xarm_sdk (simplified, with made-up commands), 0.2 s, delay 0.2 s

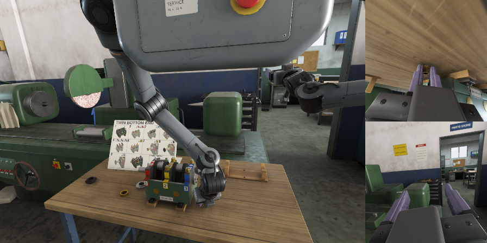R 535 -207 1333, 97 16 19, 14 -98 10, 80. L 266 89 818, 50 28 -82, -48 88 1, 16. Base. Camera -401 -48 1370, 92 28 -28, 28 -96 -5
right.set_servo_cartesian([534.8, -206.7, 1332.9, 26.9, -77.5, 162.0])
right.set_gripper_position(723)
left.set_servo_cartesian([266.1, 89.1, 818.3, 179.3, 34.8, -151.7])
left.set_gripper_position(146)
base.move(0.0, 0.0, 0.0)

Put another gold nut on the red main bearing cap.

left.set_servo_cartesian([266.2, 89.0, 819.3, 179.3, 34.8, -151.7])
left.set_gripper_position(4)
base.move(0.0, -0.1, 0.0)
